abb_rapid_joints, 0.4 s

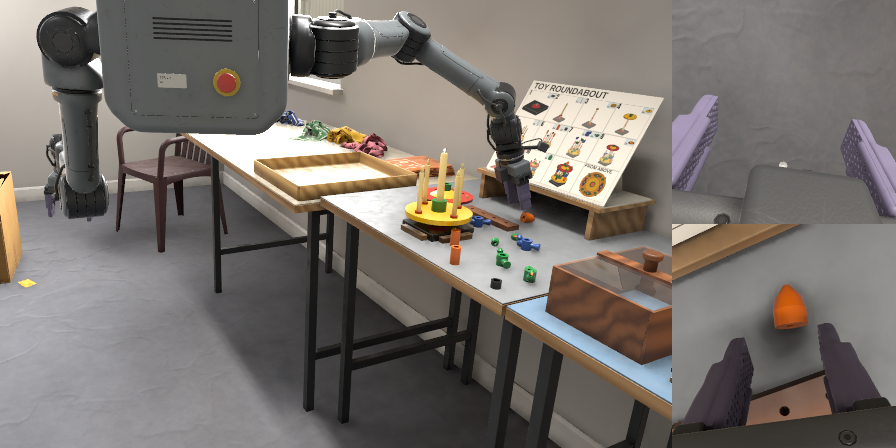R joints 97 31 121 77 41 3 55, 324 -784 861, 7 -33 -94, -97 -22 0, 49. L joints 7 4 24 93 4 -87 -28, 478 453 754, 21 11 -97, 1 -99 -11, 94. Torso joints 409. Base. Camera -1173 -177 1300, 94 -7 -32, -6 -100 4
T_ROB_R: MoveAbsJ [97.3,30.5,120.9,77.0,40.8,2.5,55.1], vmax, fine, tool0;
T_ROB_R: g_MoveTo 49.5;
T_ROB_L: MoveAbsJ [6.6,3.7,23.5,93.2,4.3,-86.9,-28.0], vmax, fine, tool0;
T_ROB_L: g_MoveTo 94.0;
Set_torso [409.4];
Set_base [0.0,0.0,0.0];

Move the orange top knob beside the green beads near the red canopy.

T_ROB_R: MoveAbsJ [96.9,32.1,120.8,75.0,40.6,3.7,56.0], vmax, fine, tool0;
Set_base [0.0,0.1,0.0];
